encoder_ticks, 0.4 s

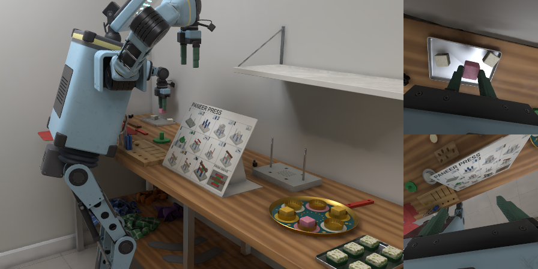R joints 16 121 40 121 -44 100 -133, 290 -320 442, 0 0 -100, 0 -100 0, 110. L joints 95 70 -88 75 89 -78 14, 480 561 88, 0 -1 -100, 17 -99 1, 33. Torso joints 469. Base. Camera -347 -1871 603, 39 88 -25, 91 -40 2
2228,3428,2498,3427,1546,3181,539,110,3130,2848,1044,2896,3061,1156,2207,33,469,0,0,2048

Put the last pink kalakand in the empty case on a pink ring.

2230,3428,2499,3426,1547,3182,539,110,3232,2871,1052,3124,3059,1039,2439,32,468,0,0,2048
